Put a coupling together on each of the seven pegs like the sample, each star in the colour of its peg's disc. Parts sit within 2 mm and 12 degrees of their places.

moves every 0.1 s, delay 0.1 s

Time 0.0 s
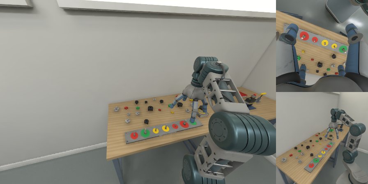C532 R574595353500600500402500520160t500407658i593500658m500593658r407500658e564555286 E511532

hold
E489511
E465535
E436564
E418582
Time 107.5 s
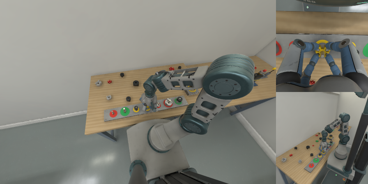C556 R517660326500600500416500554034t500475657i527500657m500528657r474500657e560547294 E488556

hold
Rt500505498i490500496m501490496r510500496
Rt500502500i497500499m500497499r503500499
R500500500t500499500i501500500m500501500r499500500
Rt500497500i503500500m500503500r497500500
Rt500495500i505500500m500505500r495500500
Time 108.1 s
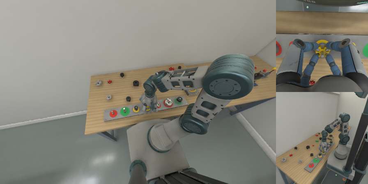C556 R517660326500600500416500554037t500473657i529500657m500529657r473500658e560547294 E488556

R500499500t500492500i507500500m500507500r492500500
R500497500t500494500i504500500m500504500r494500500
R499490501
R496482502500499500500i501500500
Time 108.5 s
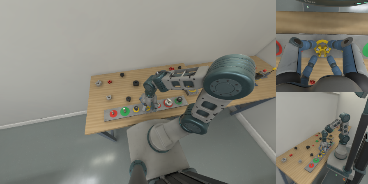C556 R517659326500600500416500554050t500466657i535500657m500535657r466500657e561547293 E488556

R488475505500496500500r499500500
R478473510500493500500t500499500
R466481517500490500500
R456492521500487500500
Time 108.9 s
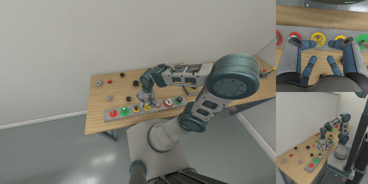C556 R511649329500600500412500547051t500465657i535500657m500535657r465500658e562547293 E488556

R449499524500485500500
R448502525500484500500
R453507522500486500500
R461513518501488501500
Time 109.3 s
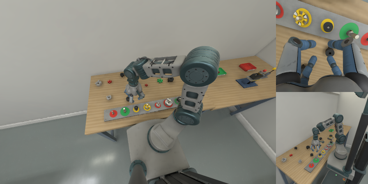C556 R492648338500600499404501529052t500464657i535500657m500535657r464500658e547549306 E488556

R473515513501492501500e474512514
R484514508501495501500
R493508503
R498503501
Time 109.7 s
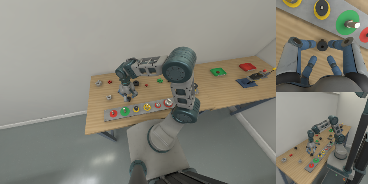C556 R479655344500600500401500516052t500464657i535500657m500535657r464500658e535554314 E488556

R501500500500500500500
hold
hold
R500505500
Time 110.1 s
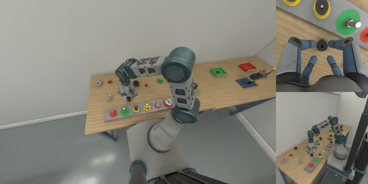C556 R479655344500600500401500516052t500464657i535500657m500535657r464500658e534554314 E488556

R500511500500501500500
R500514500
R500515500
R500513500
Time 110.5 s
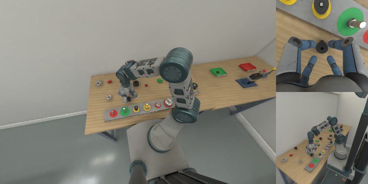C556 R479659344500600500401500517052t500464657i535500657m500535657r464500658e533555315 E488556

R500511500
R500509500
R500508500t500504500i496500500m500496500r505500500
R500506500
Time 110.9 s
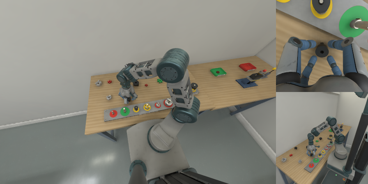C556 R479664344500600500401500517051t500464657i535500657m500535657r465500658e531557316 E488556

R500504500i496500500m500496500r505500500
R500502500t500504500i496500500m500496500r505500500
Ri496500500m500496500
Rt500499500i499500500m500499500r501500500
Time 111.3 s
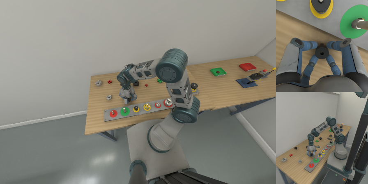C556 R479666344500600500401500517041t500470657i530500657m500530657r471500658e530557316 E488556

Rt500503499i494500498m500494498r507500498
Rt500508497i488500495m500487495r514500494
Rt500513495i481500492m500481492r520500491
Rr519500491
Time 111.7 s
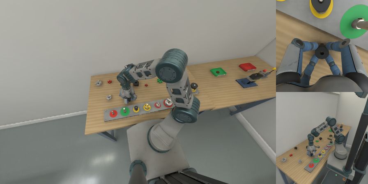C556 R479666344500600500401500517034t500473656i527500656m500526656r474500657e530557316 E488556

Ri482500492
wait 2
R500496500
R501491500
R506486497500502500500
